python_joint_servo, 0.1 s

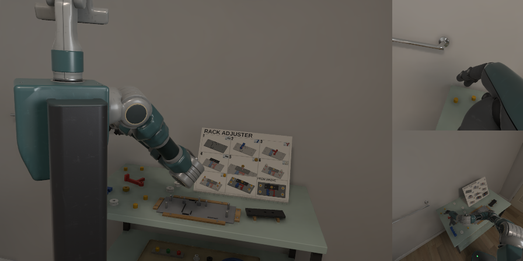R joints 12 43 -16 137 4 -85 86, 517 -216 1115, 56 24 -80, 68 -68 28, 96, tips 15 -12 123, 24 105 124, 6 106 125, -10 40 66, -21 39 60. Torso joints 814. Base. Camera -828 109 1478, 85 -47 -23, -47 -88 7
arm.servo_j([0.211, 0.752, -0.271, 2.384, 0.066, -1.477, 1.505])
arm.gripper.move(0.096)
arm.move_thumb(0.015, -0.012, 0.123)
arm.move_index(0.024, 0.105, 0.124)
arm.move_middle(0.006, 0.106, 0.125)
arm.move_ring(-0.010, 0.040, 0.066)
arm.move_little(-0.021, 0.039, 0.060)
torso.move(0.814)
base.move(0.000, 0.000, 0.000)

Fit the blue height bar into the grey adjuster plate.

arm.servo_j([0.113, 0.831, -0.353, 2.381, 0.152, -1.501, 1.544])
arm.move_middle(0.005, 0.106, 0.125)
